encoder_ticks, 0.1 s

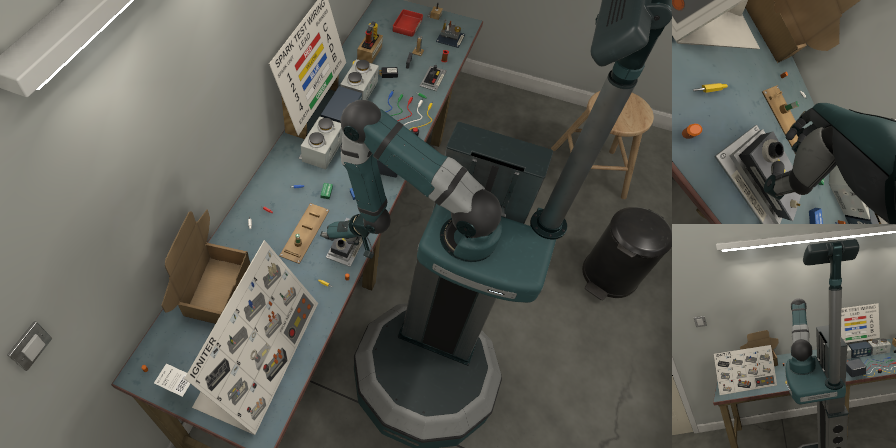R joints 99 62 134 -55 -26, -1 -369 61, -27 -4 -96, 19 -98 -1, 25, tips 16 19 106, 16 75 108, 6 43 75. Torso joints 791. Base. Camera 933 35 1614, -52 -24 -82, -41 91 0
3178,2758,3570,1420,1757,25,16,19,106,16,75,108,6,43,75,791,0,0,2048

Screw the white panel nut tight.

3171,2784,3566,1375,1713,25,16,20,106,16,74,108,6,43,74,791,0,0,2048
